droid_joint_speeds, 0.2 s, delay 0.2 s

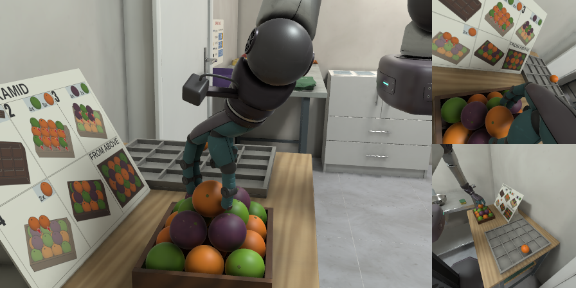R joints -39 55 22 93 114 -63 -38, 427 328 963, 0 0 -100, 75 -67 0, 59, tips 15 10 125, 24 84 126, 7 84 125, -10 40 66, -22 39 59. Torso joints 830. Base. Camera 306 929 1205, 18 -95 -27, -98 -19 1

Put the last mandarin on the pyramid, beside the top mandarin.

[0.32, -0.36, 0.01, 0.37, 0.01, 0.11, -0.11, 0.33, 0.004, -0.012, 0.000, 0.001, 0.011, 0.000, 0.000, 0.008, 0.000, 0.000, 0.000, 0.000, 0.000, 0.000, 0.000, -0.001, 0.000, 0.000, 0.00]
